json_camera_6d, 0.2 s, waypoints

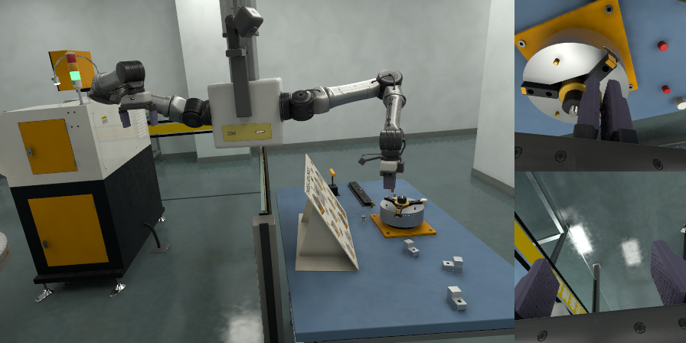R -413 -172 1214, 9 95 30, -99 4 16, 94. L 498 52 1295, 8 95 30, 50 -30 81, 7. Base. Camera 628, -9 -95 -30
{"right": {"position": [-0.413, -0.172, 1.214], "rotation": [-0.142, 0.309, -0.940, -0.986, 0.038, 0.162], "gripper": 0.094}, "left": {"position": [0.498, 0.052, 1.295], "rotation": [-0.862, -0.081, 0.501, 0.500, -0.300, 0.812], "gripper": 0.007}, "base": [0.000, 0.000, 0.000]}

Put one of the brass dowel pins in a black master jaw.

{"right": {"position": [-0.413, -0.172, 1.215], "rotation": [-0.142, 0.310, -0.940, -0.986, 0.038, 0.162], "gripper": 0.094}, "left": {"position": [0.500, 0.066, 1.293], "rotation": [-0.862, -0.077, 0.500, 0.499, -0.300, 0.813], "gripper": 0.000}, "base": [0.000, 0.000, 0.000]}
